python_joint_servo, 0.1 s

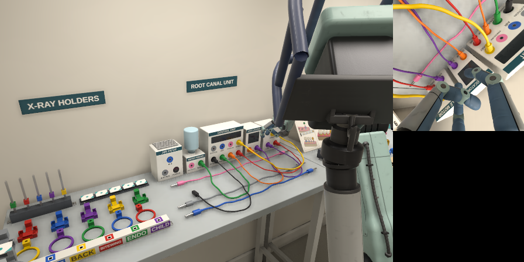R joints 32 9 80 41 59 -63, 593 -186 121, 58 19 -79, 75 25 61, 31, tips 0 28 102, 19 10 147, -18 11 146. Torso joints 20. Base. Camera -197 583 553, 83 -44 -36, -47 -88 -2
arm.servo_j([0.559, 0.153, 1.390, 0.715, 1.021, -1.107])
arm.gripper.move(0.031)
arm.move_thumb(0.000, 0.028, 0.102)
arm.move_index(0.019, 0.010, 0.147)
arm.move_middle(-0.018, 0.011, 0.146)
torso.move(0.020)
base.move(0.000, 0.000, 0.000)

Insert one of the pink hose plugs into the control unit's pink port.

arm.servo_j([0.500, 0.113, 1.441, 0.738, 1.074, -1.214])
arm.move_index(0.019, 0.011, 0.147)
